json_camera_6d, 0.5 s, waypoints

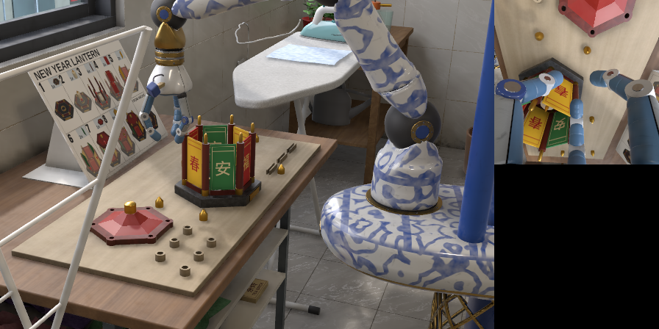R -161 -65 1511, -3 94 34, -71 -26 66, 38, tips 0 -27 147, 23 13 147, -23 13 146. Base. Camera 671, 3 -93 -36
{"arm": {"position": [-0.161, -0.065, 1.511], "rotation": [-0.707, 0.219, -0.672, -0.707, -0.258, 0.659], "gripper": 0.038, "thumb": [0.000, -0.027, 0.147], "index": [0.023, 0.013, 0.147], "middle": [-0.023, 0.013, 0.146]}, "base": [0.000, 0.000, 0.000]}

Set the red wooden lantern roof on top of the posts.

{"arm": {"position": [-0.238, 0.041, 1.448], "rotation": [-0.359, 0.319, -0.877, -0.933, -0.151, 0.328], "gripper": 0.037, "thumb": [0.000, -0.026, 0.147], "index": [0.023, 0.013, 0.147], "middle": [-0.023, 0.013, 0.147]}, "base": [0.000, 0.000, 0.000]}
